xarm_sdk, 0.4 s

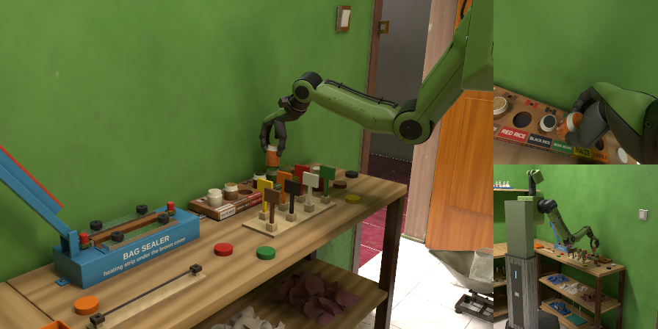R 602 -308 934, 3 4 -100, 87 -50 1, 33, tips 15 21 124, 24 69 125, 6 69 125, -10 42 56. Base. Camera 126 956 1320, 39 -87 -30, -91 -41 1
arm.set_servo_cartesian([601.6, -308.1, 933.8, 179.6, -2.8, 60.3])
arm.set_gripper_position(291)
arm.move_thumb(14.8, 21.1, 124.3)
arm.move_index(24.1, 68.8, 124.8)
arm.move_middle(6.2, 69.0, 125.4)
arm.move_ring(-10.0, 42.4, 55.9)
base.move(0.0, 0.0, 0.0)

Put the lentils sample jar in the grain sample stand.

arm.set_servo_cartesian([602.6, -306.2, 933.7, 179.6, -2.8, 60.8])
arm.set_gripper_position(160)
arm.move_thumb(15.4, 39.1, 120.3)
arm.move_index(22.5, 62.9, 124.0)
arm.move_middle(5.9, 59.3, 121.8)
base.move(0.0, 0.0, -3.2)
